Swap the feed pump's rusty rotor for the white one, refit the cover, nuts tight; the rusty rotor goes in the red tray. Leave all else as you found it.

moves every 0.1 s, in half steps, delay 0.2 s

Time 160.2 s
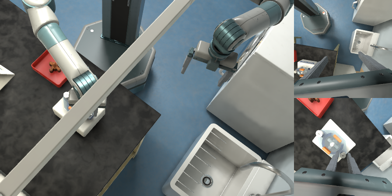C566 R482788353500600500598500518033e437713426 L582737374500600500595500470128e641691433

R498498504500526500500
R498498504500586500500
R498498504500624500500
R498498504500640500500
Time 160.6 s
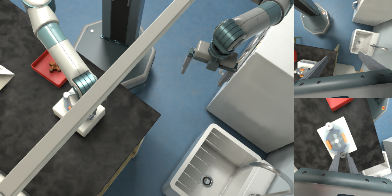C566 R482788353500600500596500529023e437713426 L582737374500600500595500470128e641691433

R498498504500644500500
R500498504500644500500
R500498504500644500500
R500498504500644500500
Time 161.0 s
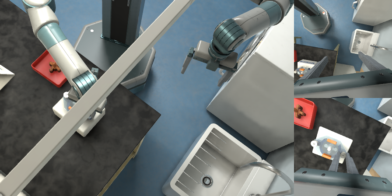C566 R482788353500600500582500443023e437713426 L582737374500600500595500470128e641691433

R500498504500644500500
R500498504500644500500
R501498503500644500500
R501498503500644500500
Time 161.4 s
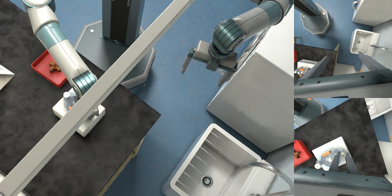C566 R482788353500600500513500401023e437713426 L582737374500600500595500470128e641691433

R501498503500644500500
R501498503498644499500
R501498503498644499500
R499498502498644499500
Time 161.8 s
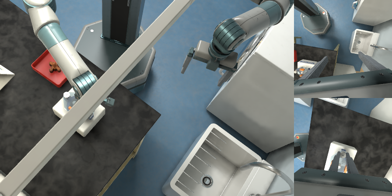C566 R482788353499600501436500423023e438713426 L582737374500600499595500470128e641691433

R499498502498644499500
R500498500498644499500
R500498500498644499500
R500498500500644500500e515510501
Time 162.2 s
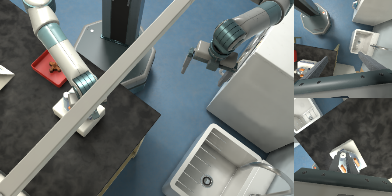C566 R482788353500600501400500496023e438713426 L583737374500600500595500470128e641691433

R499498502500644500500
R497498501499644502500
R497500501499644502500
R497500501499644502500
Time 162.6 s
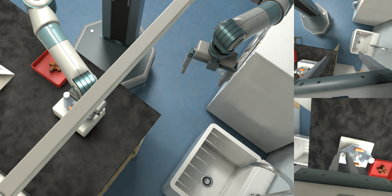C566 R482788353500600501423500563023e438714426 L582737374500600499595500470128e641691432

R497500501499644502500
R497500501500644500500
R496500503500644500500
R496500503500638500500
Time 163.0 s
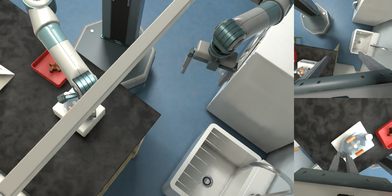C566 R482788353500600500505500600023e438714426 L583737374500600499595500470128e641691432

R496500503500598500500
R498500504500554500500
hold
hold
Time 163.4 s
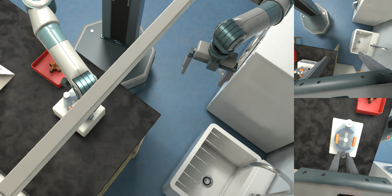C566 R482788353500600500563500578023e437714426 L583737374500600500595500470128e641691432

hold
hold
R498498504500498500510
R498498504500490500500
R498498504500452500500
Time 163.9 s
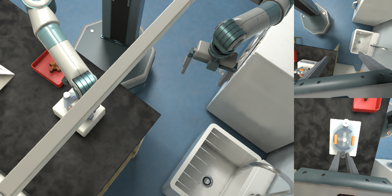C566 R482788353500600500564500576023e437714426 L582737374500600500595500470128e641691432

R498498504500408500500
R497498505500374500500
R497496505498360499500
R498496504498358499500
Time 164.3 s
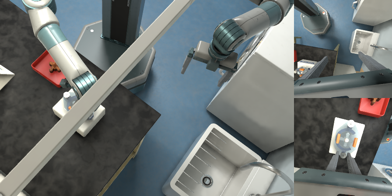C566 R482789353500600500538500593033e438714426 L582737374500600500595500470128e641691432

R498496504498358499500
R498498504500356500500
R500498504500356500500
R500498504500356500500
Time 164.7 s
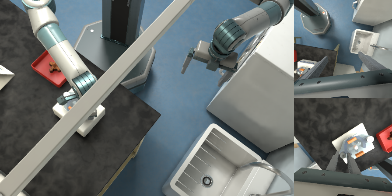C566 R482788353500600500468500595033e437714426 L582737374500600500595500470128e641691433

R500496504498356499500
R498496504498356499500
R498496504498356499500
R498498504500358500500
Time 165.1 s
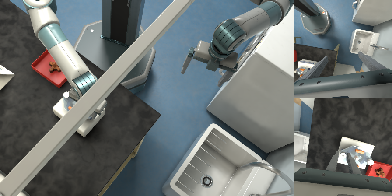C566 R482789353500600500405500530033e437713426 L583737374500600500595500470128e641691433

R498498504500358500500
R498498504500356500500
R498496504500356500500
R498496504500356500500
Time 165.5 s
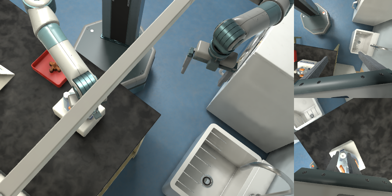C566 R482789353500600500413500450033e438713426 L582737374500600500595500470128e641691433

R498496504500356500500
R498498504500356500500
R498498504500356500500
R498498504500358500500
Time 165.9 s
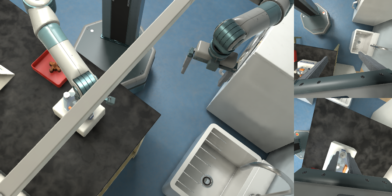C566 R482788353500600500479500402033e438713426 L582737374500600500595500470128e641691432

R498498504500358500500
R498496504500356500500
R498496504500356500500
R498496504500356500500
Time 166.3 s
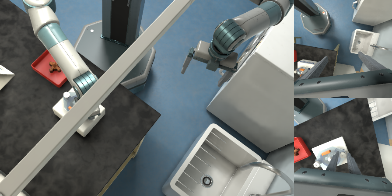C566 R482788353500600500549500413033e438713426 L582737374500600500595500470128e641691432

R498498504500356500500
R498498504500356500500
R498498504500364500500
R497498505500402500500
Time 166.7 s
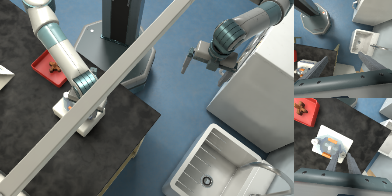C566 R482788353500600500599500488033e437713426 L582737374500600500595500470128e641691432

R497498505500454500481
R500498504500526500500
R500498504500586500500
R498498504500624500500
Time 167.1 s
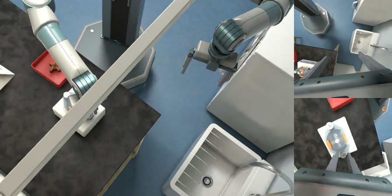C566 R482788353500600500593500538023e437713426 L582737374500600500595500470128e641691433

R498498504500640500500
R498498504500644500500
R498498504500644500500
R498498504500644500500
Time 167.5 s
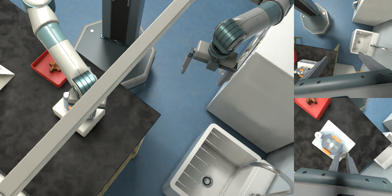C566 R482788353500600500598500482023e437713426 L582737374500600500595500470128e641691432

R498498504500644500500
R500498504500644500500
R500498504500644500500
R501498503500644500500
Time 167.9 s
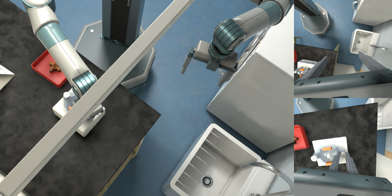C566 R482788353500600500543500410023e437713426 L582737374500600500595500470128e641691432

R501498503500644500500
R499498502500644500500
R499498502500644500500
R499498502500644500500
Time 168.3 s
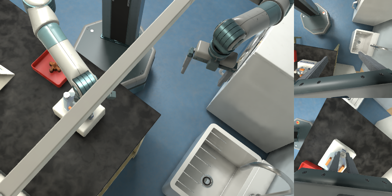C566 R482788353500600500462500407023e438713426 L582737374500600499595500470128e641691432

R499498502500644500500
R499498502498644499500e507510499
R499498502498644499500
R499498502498644499500
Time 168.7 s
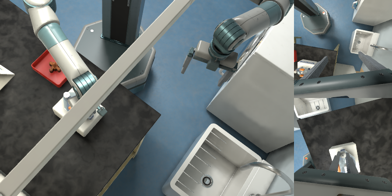C566 R482788353500600501410500456023e438713426 L582737374500600499595500470128e641691432

R499498502499644502500
R499498502499644502500
R499498502499644502500
R499498502499644502500
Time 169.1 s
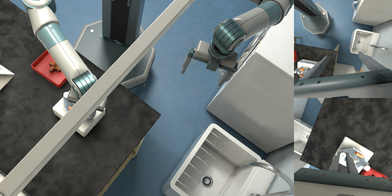C566 R482788353500600501411500546023e438714426 L582737374500600500595500470128e641691433

R499498502500644500500
R497498501500644500500
R497498501500644500500
R496498503500644500500
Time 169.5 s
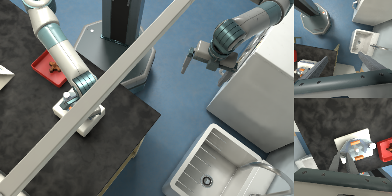C566 R482789353500600500464500593023e437714426 L582737374500600500595500470128e641691432

R498498504500638500500
R498498504500598500500
R498498504500554500500
hold
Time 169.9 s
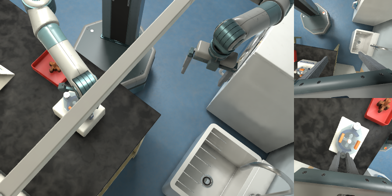C566 R482789353500600500552500585023e437714426 L583737374500600500595500470128e641691433

hold
hold
hold
R498498504500500500510
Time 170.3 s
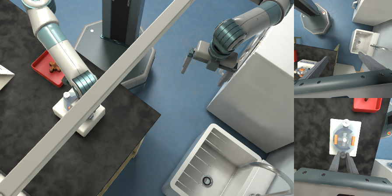C566 R482789353500600500564500577023e437714426 L582737374500600500595500470128e641691432

R498498504500490500500
R498498504500452500500
R498498504500408500500
R498498504500376500500
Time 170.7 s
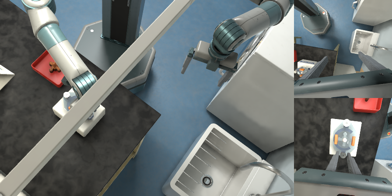C566 R482789353500600500562500578033e437714426 L582737374500600500595500470128e641691432

R498498504500362500500
R500498504500358500500
R500496504498356499500
R498496504498356499500
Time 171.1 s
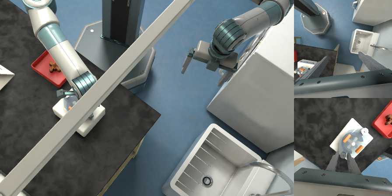C566 R482789353500600501488499599033e438714426 L582737374500600500595500470128e641691433

R498496504498356499500
R498498504500356500500
R498498504500356500500
R498498504500356500500
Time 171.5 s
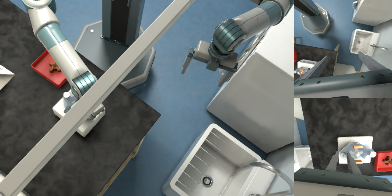C566 R482789353500600500418500558033e438713426 L582737374500600500595500470128e641691433

R498498504498356499500
R498498504498356499500
R497496505498356499500
R498496504500356500500
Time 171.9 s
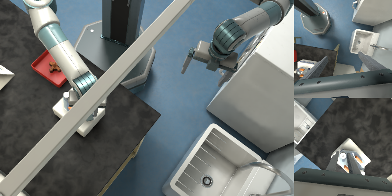C566 R482789353500600500401500489033e438713426 L583737374500600500595500470128e641691433

R500496504500358500500
R500498504500358500500
R500498504500356500500
R498498504500356500500
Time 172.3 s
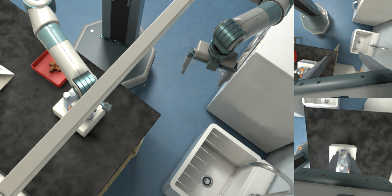C566 R482789353500600500441500419033e438713426 L582737374500600500595500470128e641691433

R496498503500356500500
R498498504500358500500
R498498504500356500500
R498496504500356500500
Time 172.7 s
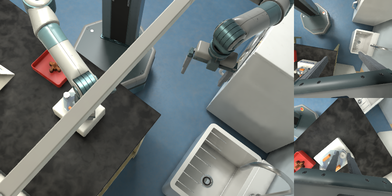C566 R482789353500600500520500402033e438713426 L582737374500600500595500470128e641691433

R498496504500356500500
R498496504500356500500
R497498505500356500500
R498498504500356500500
